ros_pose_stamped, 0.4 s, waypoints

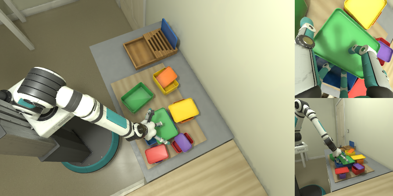R 405 -454 92, 47 -15 -87, -55 -82 -16, 154, tips 0 -110 135, 31 -10 147, 67 92 133, -18 25 146, -29 -10 147. Base. Camera 227 -546 1104, 26 23 -94, 71 -71 2
pose: {position: {x: 0.4048, y: -0.4545, z: 0.0916}, orientation: {x: -0.920, y: 0.298, z: -0.256, w: 0.002}}
gripper: {position: 0.1538}
thumb: {thumb_x: 0.0000, thumb_y: -0.1103, thumb_z: 0.1355}
index: {index_x: 0.0308, index_y: -0.0099, index_z: 0.1466}
middle: {middle_x: 0.0666, middle_y: 0.0915, middle_z: 0.1328}
ring: {ring_x: -0.0182, ring_y: 0.0252, ring_z: 0.1464}
little: {little_x: -0.0295, little_y: -0.0097, little_z: 0.1467}
base: {forward: 0.0000, left: 0.0000, turn_left: 0.000}

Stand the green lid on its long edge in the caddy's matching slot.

pose: {position: {x: 0.4025, y: -0.4542, z: 0.1038}, orientation: {x: -0.886, y: 0.285, z: -0.366, w: 0.001}}
gripper: {position: 0.1540}
thumb: {thumb_x: 0.0000, thumb_y: -0.1099, thumb_z: 0.1357}
index: {index_x: 0.0306, index_y: -0.0099, index_z: 0.1466}
middle: {middle_x: 0.0662, middle_y: 0.0912, middle_z: 0.1332}
ring: {ring_x: -0.0180, ring_y: 0.0258, ring_z: 0.1464}
little: {little_x: -0.0297, little_y: -0.0099, little_z: 0.1467}
base: {forward: 0.0001, left: -0.0001, turn_left: 0.000}
